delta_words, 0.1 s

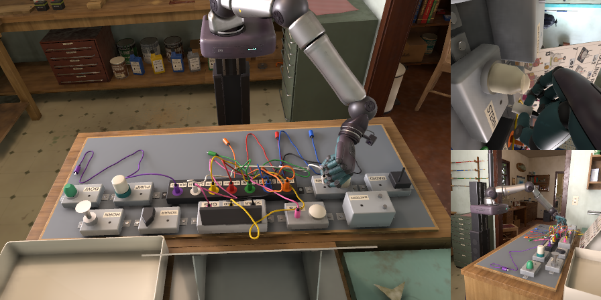R 228 735 644, -75 64 -14, 16 -3 -99, 3, tips 18 33 107, 18 57 108, 7 45 63, -10 42 56, -22 42 51. Base. Camera 1708, -4 68 73, 100 6 0

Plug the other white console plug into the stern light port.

R down 2 near 1 tipaway 0 close 3t502516491i504485491m500500500r500500500l500500500
